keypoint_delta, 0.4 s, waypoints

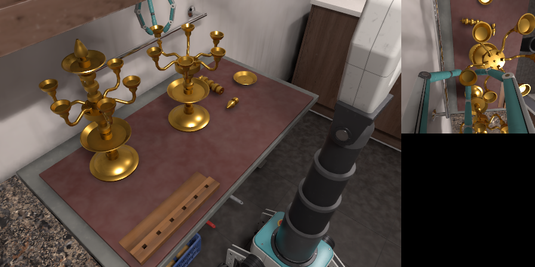R -137 441 921, 5 100 -4, 33 -5 -94, 38, tips 0 -25 198, 21 13 198, -22 13 199. Base. Camera 791, 0 70 71, 100 -1 0

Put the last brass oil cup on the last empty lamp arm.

R504509504504499484494501513t500514496i477490492m525488491 B500500500
